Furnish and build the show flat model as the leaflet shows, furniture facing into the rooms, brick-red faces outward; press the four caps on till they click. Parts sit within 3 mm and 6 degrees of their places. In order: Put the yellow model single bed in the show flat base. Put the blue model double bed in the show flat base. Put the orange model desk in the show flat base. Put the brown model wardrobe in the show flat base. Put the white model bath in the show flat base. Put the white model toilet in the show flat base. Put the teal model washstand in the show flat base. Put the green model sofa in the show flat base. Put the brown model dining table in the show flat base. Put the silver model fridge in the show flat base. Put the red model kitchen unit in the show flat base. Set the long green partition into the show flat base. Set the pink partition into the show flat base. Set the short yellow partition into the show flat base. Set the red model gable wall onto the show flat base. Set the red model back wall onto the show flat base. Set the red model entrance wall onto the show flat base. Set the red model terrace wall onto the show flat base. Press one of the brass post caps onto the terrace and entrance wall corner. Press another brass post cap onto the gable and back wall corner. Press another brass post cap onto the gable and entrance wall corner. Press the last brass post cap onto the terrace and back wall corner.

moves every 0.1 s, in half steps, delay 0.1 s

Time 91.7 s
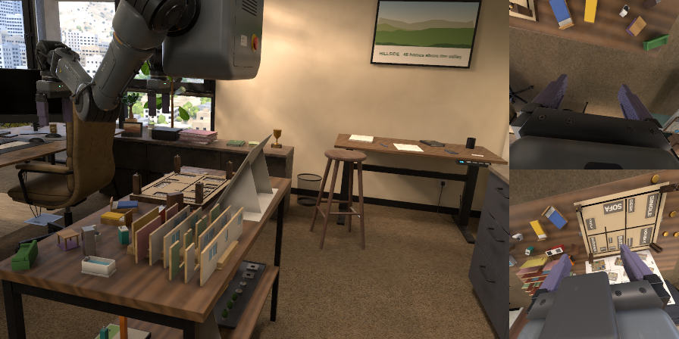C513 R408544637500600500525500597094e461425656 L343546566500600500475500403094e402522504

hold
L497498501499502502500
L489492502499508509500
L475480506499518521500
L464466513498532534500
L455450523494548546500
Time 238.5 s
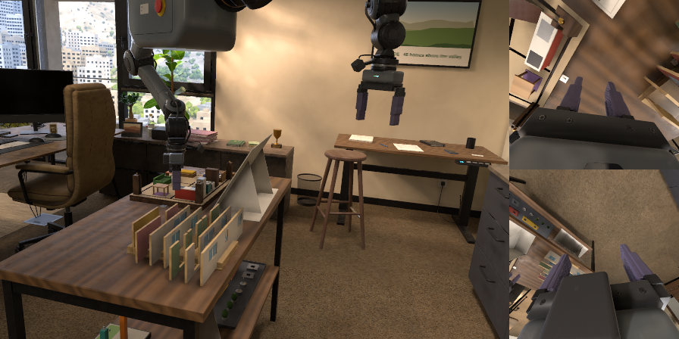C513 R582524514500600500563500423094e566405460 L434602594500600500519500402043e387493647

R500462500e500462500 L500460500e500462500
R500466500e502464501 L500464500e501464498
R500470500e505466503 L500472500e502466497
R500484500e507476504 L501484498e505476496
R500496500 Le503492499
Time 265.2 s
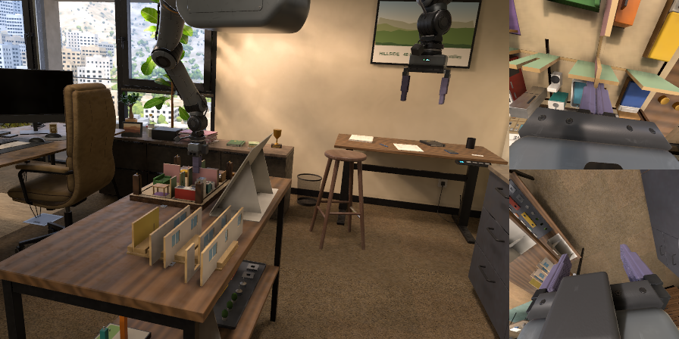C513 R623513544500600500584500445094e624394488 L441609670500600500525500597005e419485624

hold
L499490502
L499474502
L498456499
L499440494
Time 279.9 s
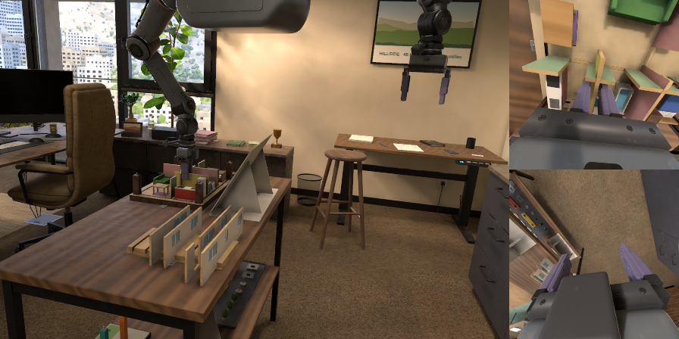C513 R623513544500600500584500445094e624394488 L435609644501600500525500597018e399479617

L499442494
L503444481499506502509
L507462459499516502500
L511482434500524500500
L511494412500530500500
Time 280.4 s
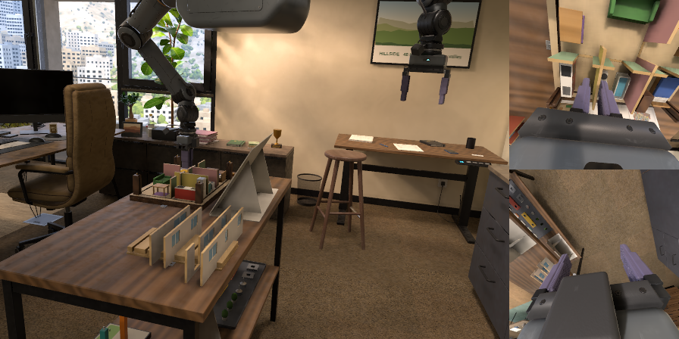C513 R623513544500600500584500445094e624394488 L436596640500600500531500595022e392469618

L514500403500534500500
L515502398498536499500
L515500398498536499500
L515500398500536500500e497506493
L515500398500536500500
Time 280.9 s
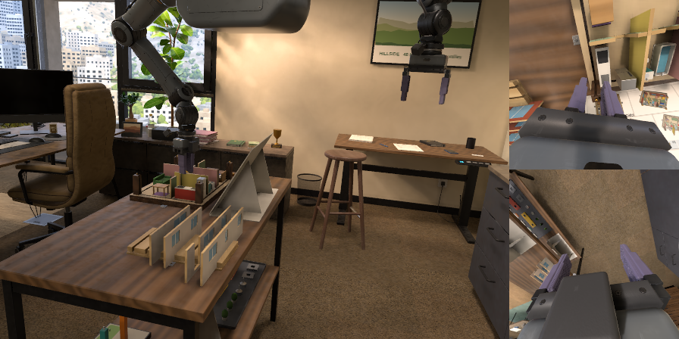C513 R623513544500600500584500445094e624394488 L439595614500600500559500581027e388468614

L516500399501536498500
L516500396500536500500
L514502395500536500500
L516500399500538500500
L513500397500538500500
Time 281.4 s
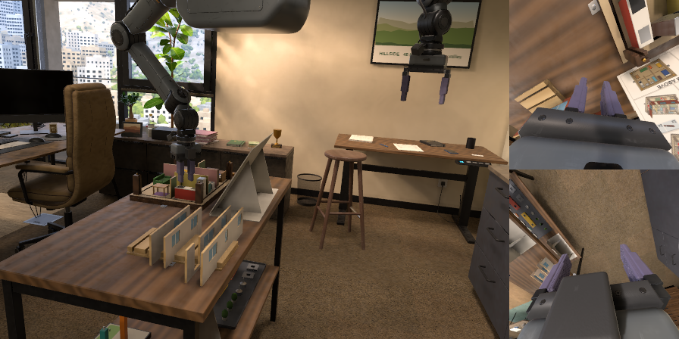C513 R623513544500600500584500445094e624394488 L443595586500600500583500556027e388474610

L515500398500536500500
L515500398500536500500
L515500398500536500500
L515500398500536500500
L515500398500536500500e549556482
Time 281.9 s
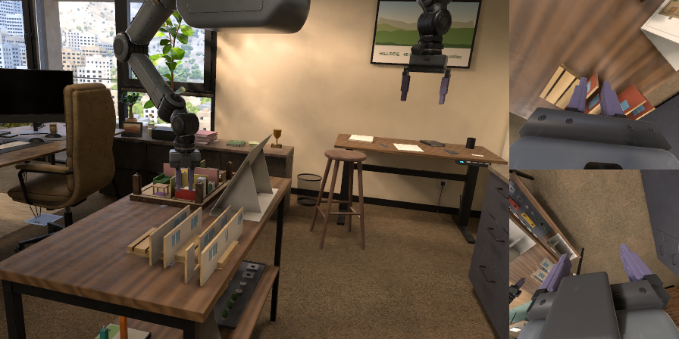C513 R623513544500600500584500445094e624394488 L447595557500600500597500523027e393485604

L516500399500536500500
L517500402501536498500
L514500400500536500500
L512506413500532500500
L510516431500524500500
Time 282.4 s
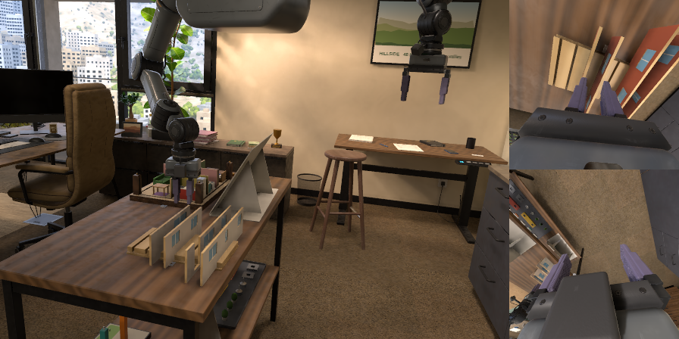C513 R623513544500600500584500445094e624394488 L451595532500600500600500492027e410502597

L507526455500516500500
L502530478
L500522493
L500510500
hold
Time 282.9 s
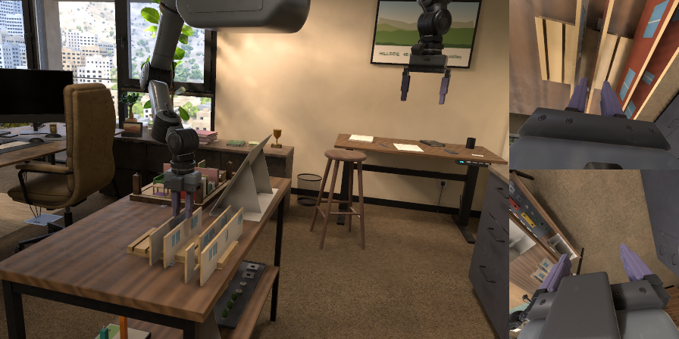C513 R623513544500600500584500445094e624394488 L453601519500600500597500476027e417508590

L500500500500502500500
hold
L500500500
hold
hold
L500510500
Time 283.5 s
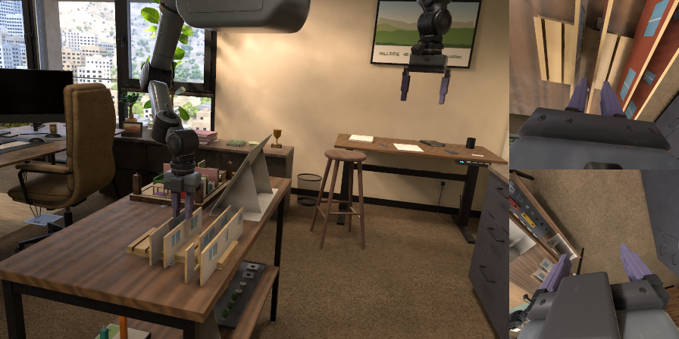C513 R623513544500600500584500445094e624394488 L453602519500600500597500475027e417508590

L500522500
L500532500
L500536500
L500532500
L500524500
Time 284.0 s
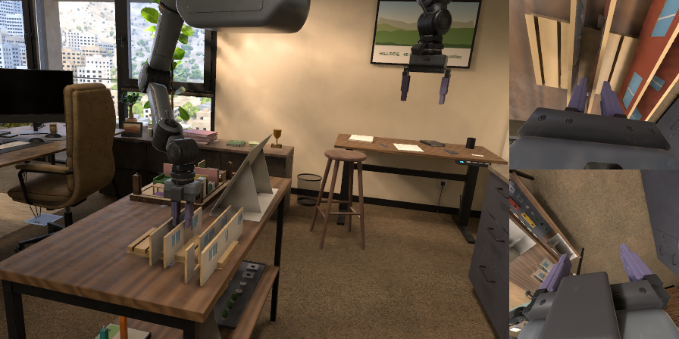C513 R623513544500600500584500445094e624394488 L453609519500600500597500475027e417509587

L500514500
hold
L500500500
L502500501500500500472
hold
hold
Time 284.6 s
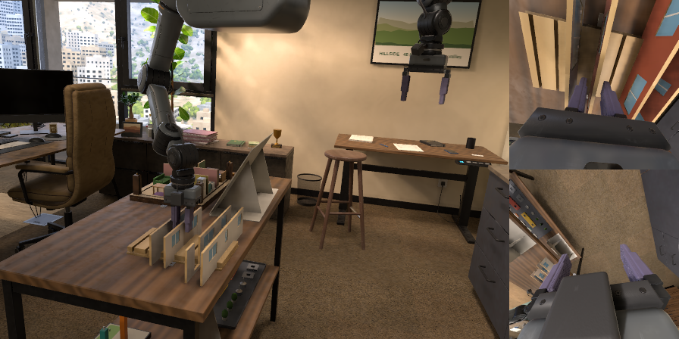C513 R623513544500600500584500445094e624394488 L453612519500600500597500475027e417509585

hold
hold
hold
L500498500
L500484500
L500470500
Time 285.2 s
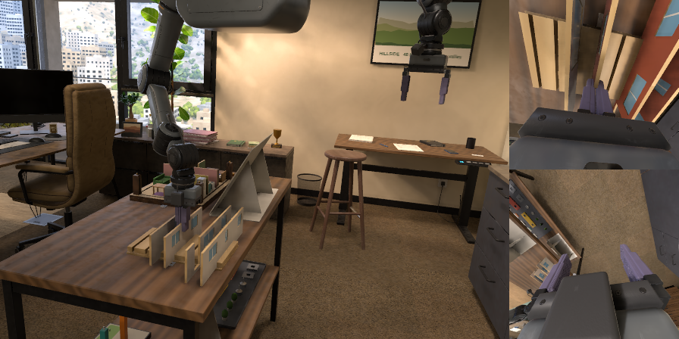C513 R623513544500600500584500445094e624394488 L453612519500600500597500475005e417509585

L500464500
L500466500
L500480500
hold
L500498500
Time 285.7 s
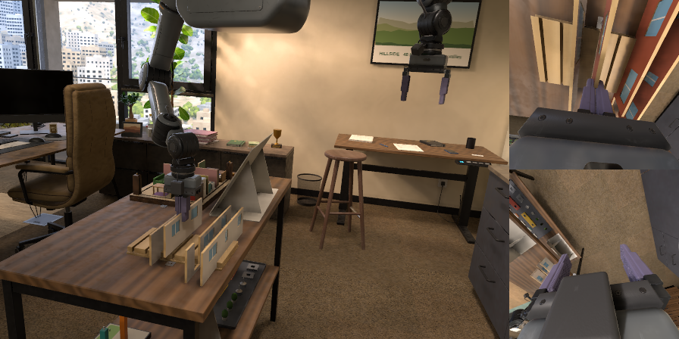C513 R623513544500600500584500445094e624394488 L453604519500600500597500475005e417508589

hold
L500498500
L500484500
L499466502
L493444512500502500500
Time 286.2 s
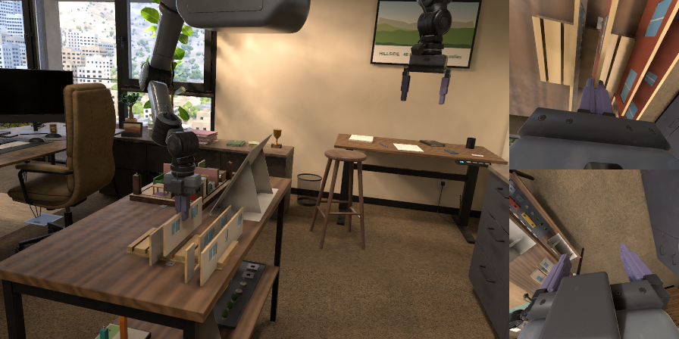C513 R623513544500600500584500445094e624394488 L453603519500600500597500475005e417508590

L485430524500504500500
L469430545500506500500
L456440562500508500500e493462567
L446454575500512500500e445446553
L440468580502512501500e407428543
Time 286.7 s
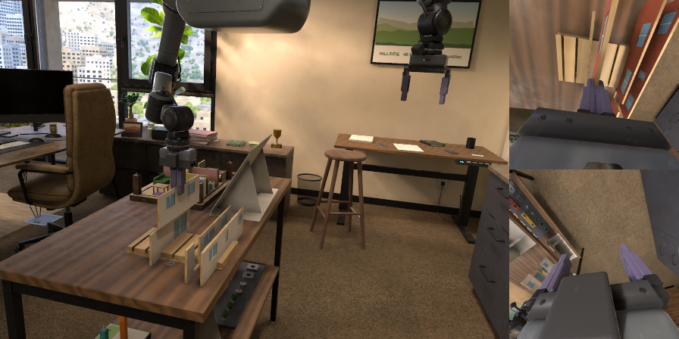C513 R623513544500600500584500445094e624394488 L447585528500600499596499471005e419502605

L441474586502512501500e388406531
L443476587500512500500e381386520
L442476584501512498500e387378507
L444476581501512498500e405378497
L452482569500510500500e430394491
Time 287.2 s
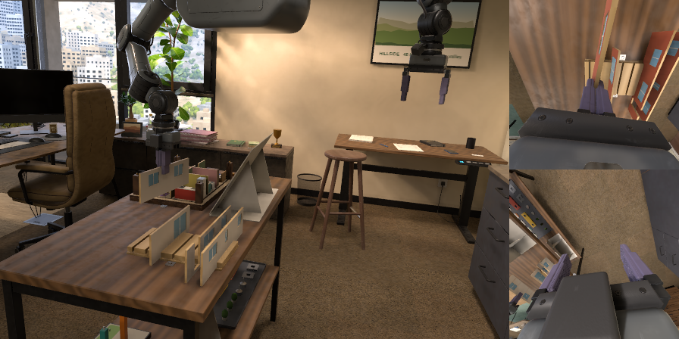C513 R623513544500600500584500445094e624394487 L431577551500600500592500460005e390475612

L462492556500508500500e454422490
L476510534500506500500e477462492
L487524518
L496518507
hold
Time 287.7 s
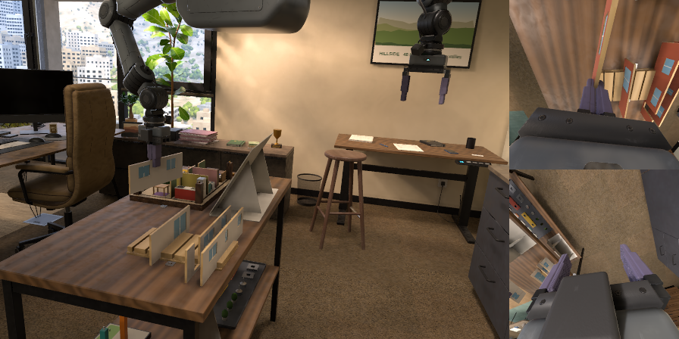C513 R623513544500600500584500445094e624394488 L422577563500600500589500454005e379459610

L499500502500500500500
hold
B500501499
B497503494
B493506485
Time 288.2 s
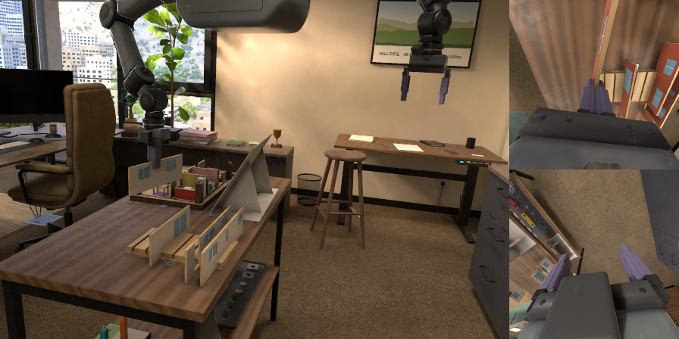C513 R623513544500600500584500445094e623394488 L422578564500600500588500453005e380459610

B488510475
B483514464
B479519455
B476522446
B473525439
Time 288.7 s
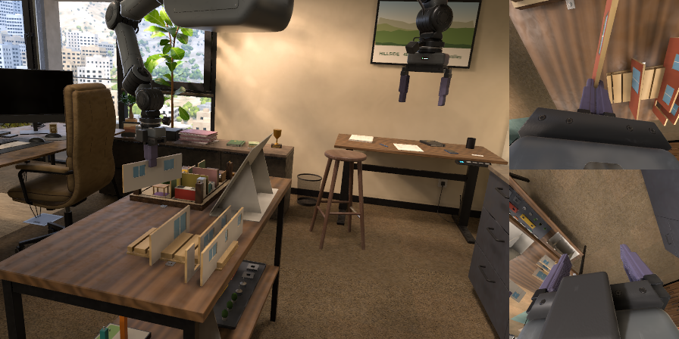C513 R615513527500600500577500436094e610394471 L418578569500600500583500444005e381459619

B470528433
B467531428
B466532424
B466533422
B466533422
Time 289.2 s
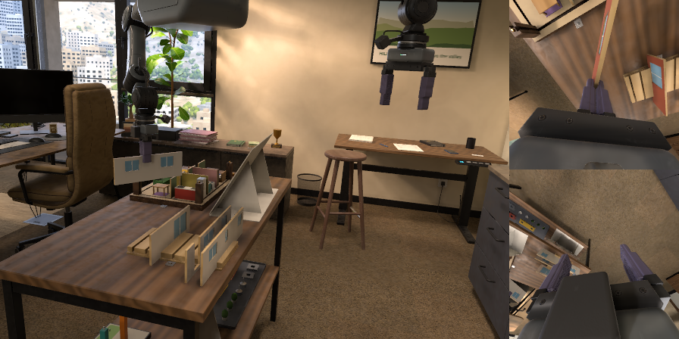C513 R586513487500600500555500417094e570394438 L409578584500600500563500422005e387459641

B466533423
B467532425
B468530428
B471527434
B474525441
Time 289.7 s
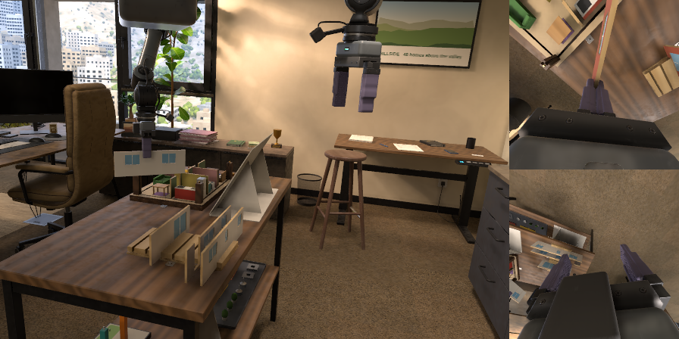C513 R548513458500600500530500404094e517394415 L406578601500600500539500408005e401459662

B477522448
B480518457
B484513466
B489509477
B494505487
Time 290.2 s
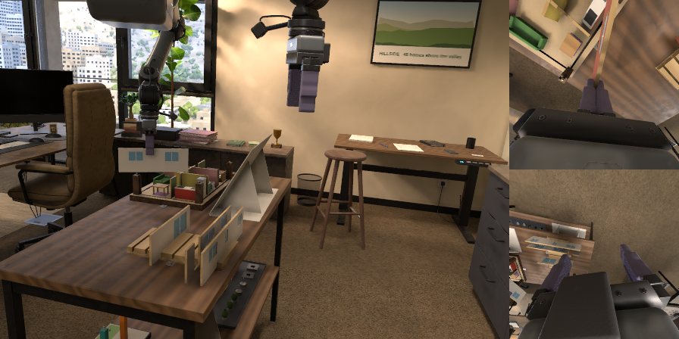C513 R522513446500600500513500401094e481394408 L406578611500600500522500403005e413459673

hold
hold
hold
hold
L505496515500502500500
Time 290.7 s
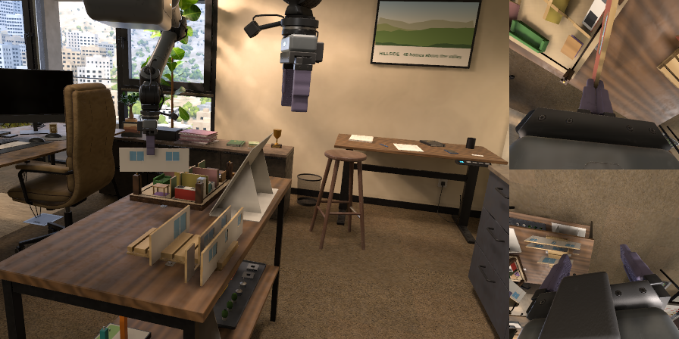C513 R520513445500600500512500401094e477394408 L406578612500600500521500402005e415459674

L510492532500504500500
L520494558500508500500
L526498578500510500500
L532498596500512500500
L533498601500514500500
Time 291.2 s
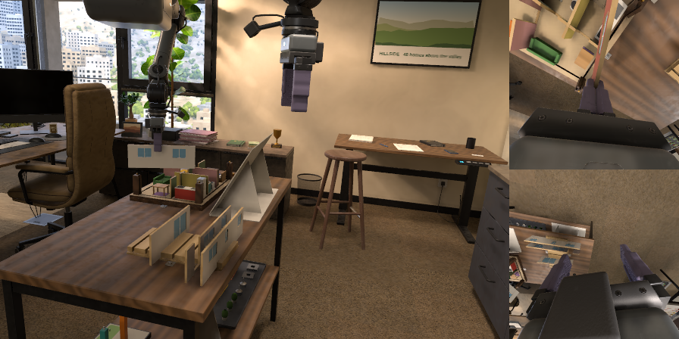C513 R520513445500600500512500401094e477394408 L410577624500600500516500401005e413449676

L534500604500514500500
L535500602500514500500
L535498605500514500500
L535498605500514500500
L536500603502512501500
